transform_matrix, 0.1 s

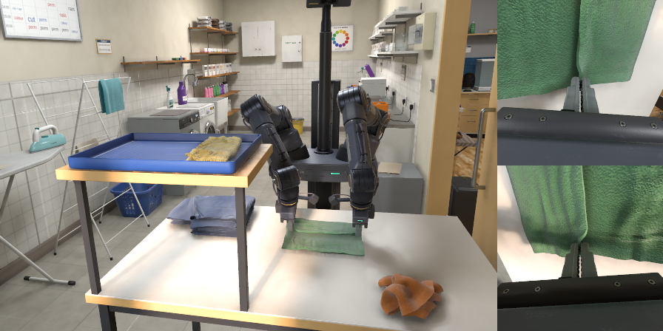R 506 -84 828, -37 -1 -93, 93 1 -37, 3. L 508 149 829, -37 -1 -93, -93 0 37, 3. Base. Camera 1798 93 1415, -94 -23 -27, -23 97 -3
right matrix: -0.014 0.927 -0.374 0.506 1.000 0.012 -0.006 -0.084 -0.001 -0.374 -0.927 0.828; gripper: 0.003
left matrix: 0.008 -0.928 -0.372 0.508 -1.000 -0.005 -0.009 0.149 0.006 0.372 -0.928 0.829; gripper: 0.003
base: 0.000 0.000 0.000

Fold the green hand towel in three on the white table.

right matrix: -0.014 0.927 -0.375 0.507 1.000 0.013 -0.005 -0.084 0.000 -0.375 -0.927 0.829; gripper: 0.013
left matrix: 0.007 -0.928 -0.372 0.509 -1.000 -0.004 -0.008 0.149 0.006 0.372 -0.928 0.831; gripper: 0.013
